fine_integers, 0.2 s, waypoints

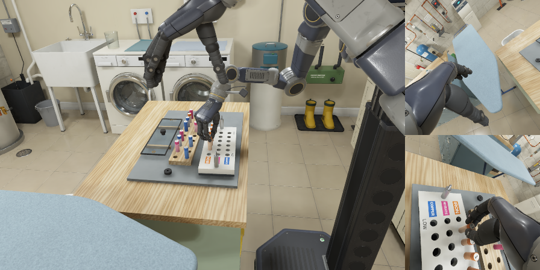R 449 -59 100, 0 0 -100, 62 79 0, 8, tips 15 35 124, 24 57 125, 6 59 125, -10 42 56, -22 42 51. L 420 362 471, 0 0 -100, -100 0 0, 96, tips 15 12 123, 21 -106 124, 4 -106 125, -13 -107 122, -28 -104 102. Base. Camera 321 816 627, 15 -85 -50, -99 -15 -5
44908,-5932,9965,-10218,-29670,-37,766,1516,3509,12409,2431,5677,12529,634,5873,12491,-1039,4240,5578,-2205,4193,5082,41990,36181,47132,22191,-22187,-8,9600,1508,1204,12307,2107,-10567,12423,400,-10621,12530,-1251,-10690,12154,-2811,-10437,10222,0,0,0

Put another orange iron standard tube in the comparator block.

44910,-6020,9067,-10214,-29673,-32,0,1566,3809,12359,2381,5477,12479,634,5673,12441,-965,4184,5599,-2162,4194,5071,42008,36200,47120,22199,-22196,-7,9600,1508,1204,12307,2107,-10568,12423,400,-10621,12530,-1251,-10690,12154,-2811,-10437,10222,39,59,0
